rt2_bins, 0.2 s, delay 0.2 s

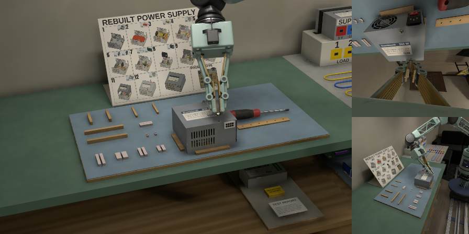R 997 72 134, -18 66 -73, -97 -23 3, 8. Base. Camera 802 1435 816, 20 -86 -46, -98 -21 -3

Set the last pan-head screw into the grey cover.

0 127 132 127 144 131 128 247 128 128 128
